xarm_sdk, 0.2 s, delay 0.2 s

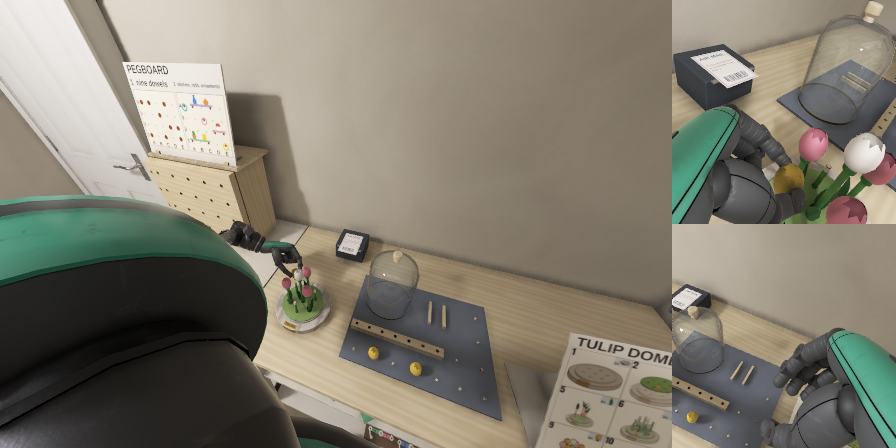R 420 -161 480, -18 38 -91, 91 42 -1, 30, tips 15 24 125, 21 69 126, 4 70 125, -12 70 122, -28 72 109. L 335 489 131, -13 -75 -65, -99 17 0, 10, tips 16 -30 124, 16 -65 125, 6 -45 62, -10 -43 56, -22 -42 51. Base. Head 42 38. Camera 66 58 717, 58 53 -62, 67 -74 0
right.set_servo_cartesian([420.4, -161.1, 479.7, -179.6, -24.8, 114.7])
right.set_gripper_position(267)
right.move_thumb(15.0, 24.1, 124.5)
right.move_index(21.0, 69.1, 125.6)
right.move_middle(4.0, 69.5, 125.1)
right.move_ring(-12.4, 70.1, 121.7)
right.move_little(-27.7, 71.8, 109.3)
left.set_servo_cartesian([334.8, 489.2, 131.1, 179.6, -49.5, -99.4])
left.set_gripper_position(88)
left.move_thumb(15.9, -30.4, 124.2)
left.move_index(15.6, -65.3, 125.1)
left.move_middle(6.3, -45.2, 62.5)
left.move_ring(-9.9, -42.8, 55.9)
left.move_little(-21.7, -41.6, 50.7)
base.move(0.0, 0.0, 0.0)
head.move(42.0, 38.1)

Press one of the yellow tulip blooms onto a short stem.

right.set_servo_cartesian([420.5, -161.2, 479.7, -179.6, -24.8, 114.7])
right.set_gripper_position(265)
right.move_thumb(15.1, 24.0, 124.5)
right.move_index(21.0, 69.4, 125.8)
right.move_middle(4.1, 68.9, 125.1)
right.move_little(-27.6, 71.6, 109.3)
left.set_servo_cartesian([327.1, 483.2, 130.4, 179.6, -49.5, -99.5])
left.set_gripper_position(0)
left.move_thumb(16.3, -41.9, 120.6)
left.move_index(17.4, -55.0, 122.2)
left.move_middle(6.3, -44.4, 63.0)
left.move_ring(-10.1, -43.0, 55.8)
left.move_little(-21.3, -41.6, 50.6)
base.move(-0.1, -0.2, 0.0)
